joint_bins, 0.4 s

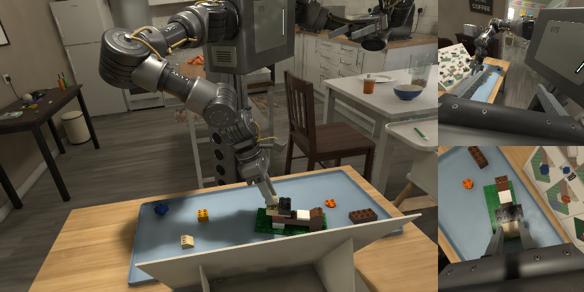R joints 76 79 -112 120 -35 -26 -94, 412 -443 105, 38 11 -92, 48 -87 10, 31. L joints 60 33 -40 115 -67 43 -120, 375 52 438, -51 -83 -22, -84 54 -6, 110. Torso joints 836. Camera 743 -934 568, -64 62 -46, 73 68 -10

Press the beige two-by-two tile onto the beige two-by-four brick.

125 127 127 126 132 128 126 50 128 128 128 129 128 128 129 255 128
